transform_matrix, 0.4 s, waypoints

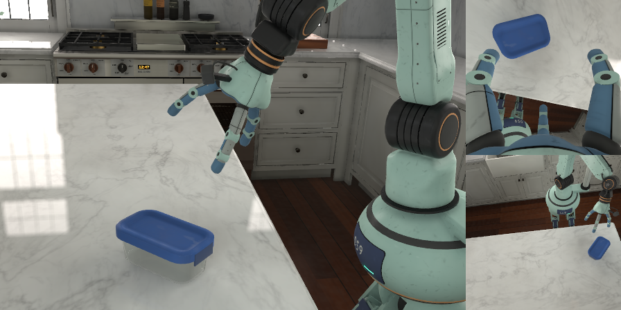R 445 132 1144, 42 -22 -88, -5 -97 22, 142, tips 0 -82 146, 71 41 147, -71 41 147. Camera 571 919 1421, -19 -91 -36, -98 18 4
matrix: 0.904 -0.045 0.425 0.445 0.056 -0.973 -0.222 0.132 0.424 0.224 -0.878 1.144; gripper: 0.142; thumb: 0.000 -0.082 0.146; index: 0.071 0.041 0.147; middle: -0.071 0.041 0.147

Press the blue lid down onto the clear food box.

matrix: 0.906 -0.028 0.422 0.440 0.072 -0.973 -0.220 0.130 0.416 0.230 -0.880 1.149
